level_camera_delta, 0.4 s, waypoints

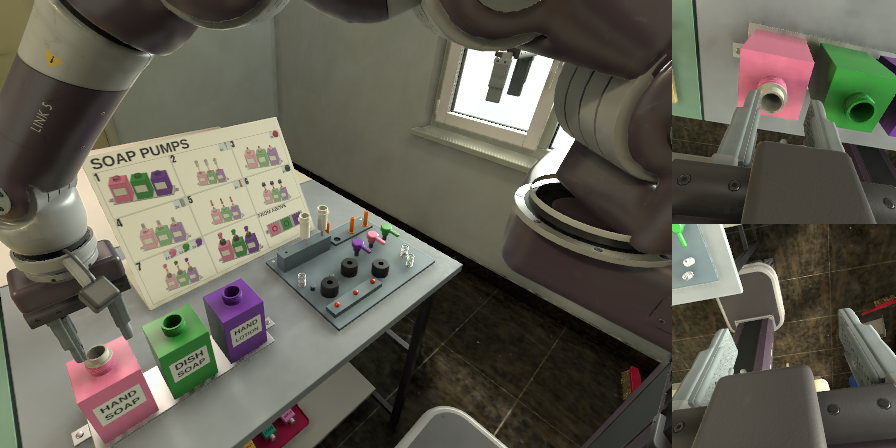R 378 157 781, 1 100 0, 73 -1 68, 94. L -281 372 280, -1 100 0, 73 1 68, 42. Base. Camera 519, 3 55 83, 100 -5 0

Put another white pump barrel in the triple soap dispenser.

R501500501500500500500 L574486613 B500500500
